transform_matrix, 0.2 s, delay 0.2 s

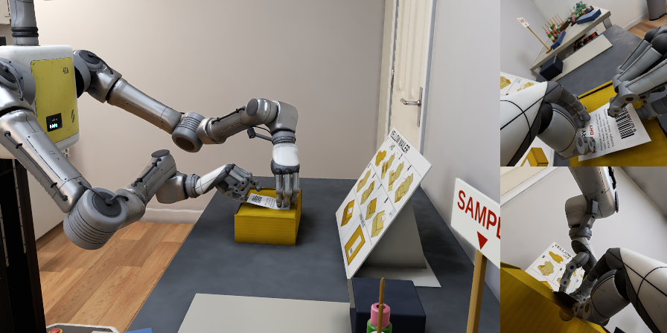R 647 5 862, 86 -7 -50, 50 -3 87, 11, tips 15 31 134, 17 70 135, 7 47 80, -11 44 71. L 725 0 851, 0 0 -100, -22 98 -1, 25, tips 15 -30 134, 25 -73 136, 7 -70 135, -11 -72 131. Base. Camera 796 -1255 1275, -12 96 -26, 99 12 -1
right matrix: 0.076 0.498 0.864 0.647 0.997 -0.032 -0.069 0.005 -0.007 0.867 -0.499 0.862; gripper: 0.011; thumb: 0.015 0.031 0.134; index: 0.017 0.070 0.135; middle: 0.007 0.047 0.080; ring: -0.011 0.044 0.071
left matrix: -0.976 -0.217 0.004 0.725 -0.217 0.976 -0.005 0.000 -0.003 -0.005 -1.000 0.851; gripper: 0.025; thumb: 0.015 -0.030 0.134; index: 0.025 -0.073 0.136; middle: 0.007 -0.070 0.135; ring: -0.011 -0.072 0.131
base: 0.000 0.000 0.000

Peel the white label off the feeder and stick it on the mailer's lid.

right matrix: 0.073 0.502 0.862 0.626 0.997 -0.031 -0.067 0.007 -0.007 0.864 -0.503 0.862; gripper: 0.014; thumb: 0.015 0.028 0.135; ring: -0.011 0.043 0.071
left matrix: -0.976 -0.218 -0.002 0.724 -0.218 0.976 -0.001 0.002 0.002 0.000 -1.000 0.842; gripper: 0.027; thumb: 0.015 -0.031 0.134; index: 0.024 -0.072 0.136; middle: 0.007 -0.077 0.137
